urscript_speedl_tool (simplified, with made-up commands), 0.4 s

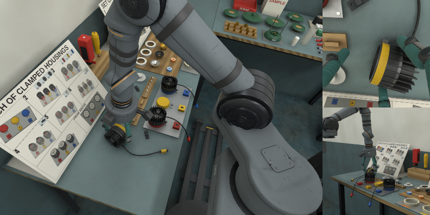R -82 686 425, -6 100 8, 47 10 -88, 93. Base. Camera 1521, 8 78 62, 99 -10 0

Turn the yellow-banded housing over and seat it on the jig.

speedl(in_tool([-0.003, -0.002, -0.020, 0.14, 0.96, -0.11]), a=5)
rq_move(69)
set_base([0.000, 0.000, 0.000])
